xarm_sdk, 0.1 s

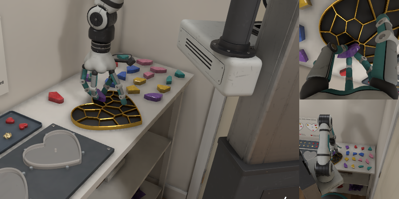R 326 394 48, 0 0 -100, -47 89 0, 26, tips 0 -20 147, 95 -31 142, 13 18 147, -12 17 146, -98 -32 141. Base. Camera -563 519 535, 83 -29 -48, -26 -96 12
arm.set_servo_cartesian([325.9, 393.8, 48.0, 179.9, 0.0, -152.3])
arm.set_gripper_position(140)
arm.move_thumb(0.0, -19.8, 147.2)
arm.move_index(95.2, -30.7, 142.4)
arm.move_middle(13.2, 18.4, 147.0)
arm.move_ring(-12.0, 16.7, 146.0)
arm.move_little(-98.2, -31.7, 141.1)
base.move(0.0, 0.0, 0.0)

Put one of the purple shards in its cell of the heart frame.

arm.set_servo_cartesian([325.5, 393.1, 48.0, 179.9, -0.1, -152.5])
arm.set_gripper_position(60)
arm.move_thumb(0.0, -13.2, 144.1)
arm.move_index(93.9, -30.8, 142.7)
arm.move_middle(10.2, 11.9, 144.3)
arm.move_ring(-10.9, 12.8, 144.6)
arm.move_little(-102.2, -33.3, 137.6)
